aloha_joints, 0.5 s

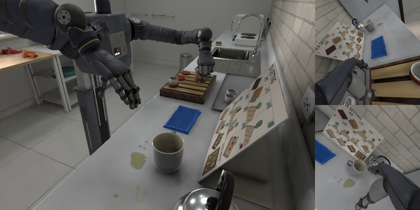R joints 34 123 -31 129 101 -45 26, 388 -412 1125, 0 0 -100, 100 0 0, 96, tips 15 -12 123, 21 106 124, 4 106 125, -13 107 122, -28 104 102. L joints 69 50 -64 106 91 -67 -18, 510 133 1012, 0 -1 -100, -36 93 -1, 62, tips 15 -9 124, 24 -85 125, 7 -85 126, -10 -40 66, -22 -39 59. Torso joints 715. Base. Camera 681 -808 1364, -35 80 -48, 92 40 0
[1.205, 0.869, -1.122, 1.853, 1.581, -1.165, -0.311, 0.64, 0.015, -0.009, 0.124, 0.024, -0.085, 0.125, 0.007, -0.085, 0.126, -0.010, -0.040, 0.066, -0.022, -0.039, 0.059, 0.598, 2.152, -0.535, 2.254, 1.756, -0.783, 0.457, 1.00, 0.015, -0.012, 0.123, 0.021, 0.106, 0.124, 0.004, 0.106, 0.125, -0.013, 0.107, 0.122, -0.028, 0.104, 0.102, 0.715, 0.000, 0.000, 0.000]

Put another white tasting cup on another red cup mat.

[1.268, 0.577, -1.142, 1.247, 1.553, -1.156, -0.522, 0.64, 0.015, -0.009, 0.124, 0.024, -0.085, 0.125, 0.007, -0.085, 0.126, -0.010, -0.040, 0.066, -0.022, -0.040, 0.059, 0.599, 2.153, -0.538, 2.256, 1.755, -0.781, 0.457, 1.00, 0.015, -0.012, 0.123, 0.021, 0.106, 0.124, 0.004, 0.106, 0.125, -0.013, 0.107, 0.122, -0.028, 0.104, 0.102, 0.716, 0.000, 0.000, 0.000]
